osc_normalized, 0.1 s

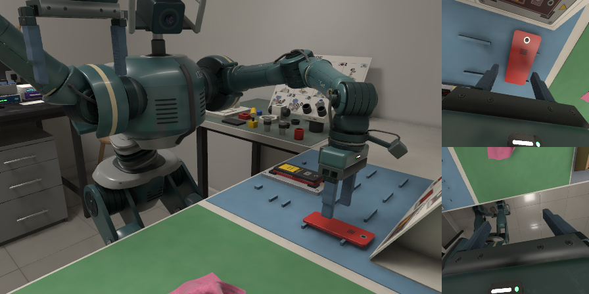R 312 -356 1139, 0 0 -100, 0 -100 0, 110. L 575 -8 871, -1 -6 -100, -2 -100 6, 68. Base. Camera 796 -591 1195, -63 70 -33, 74 67 0

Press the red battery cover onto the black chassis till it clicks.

[0.000, 0.000, 0.000, 0.000, 0.000, 0.000, -1.00, 0.010, -0.004, -0.004, 0.000, 0.000, 0.000, -0.24, 0.000, 0.000, 0.000]
